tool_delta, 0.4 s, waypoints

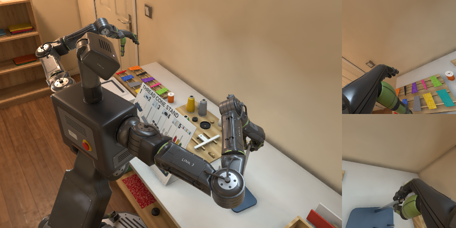R 325 770 794, 0 100 1, 100 0 -3, 5, tips 14 33 124, 24 53 125, 6 54 125, -10 43 56, -22 41 51. L -210 678 1458, 17 96 20, -62 26 -74, 96, tips 15 12 123, 21 -106 124, 4 -106 125, -13 -107 122, -28 -104 102. Base. Camera 1008, 2 61 79, 100 -2 0

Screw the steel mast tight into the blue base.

R500500501501499524495t502517494i497491496m500493497r500500500l501499500 L500500501 B500500500
